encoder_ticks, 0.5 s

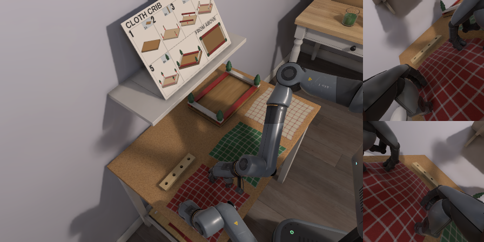R joints 78 43 -105 111 34 -71 119, 542 -40 17, 0 0 -100, 97 -24 -1, 43, tips 17 18 123, 26 78 125, 6 76 124, -13 40 66. L joints 27 35 -35 98 38 -62 11, 616 128 16, 0 0 -100, -85 53 0, 43, tips 17 -17 124, 26 -75 124, 6 -78 124, -13 -40 67. Torso joints 641. Base. Camera 459 471 1058, 25 -58 -77, -95 -29 -9
2934,2541,850,3313,2437,1235,3406,43,17,18,123,26,78,125,6,76,124,-13,40,66,2354,2442,1647,3158,2477,1345,2170,43,17,-17,124,26,-75,124,6,-78,124,-13,-40,67,641,0,0,2048

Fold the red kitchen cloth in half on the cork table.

2933,2540,850,3311,2441,1237,3404,30,17,24,123,25,71,125,6,69,124,-13,41,66,2356,2441,1646,3153,2479,1343,2169,31,17,-24,124,26,-69,124,6,-71,124,-13,-40,66,641,0,0,2048
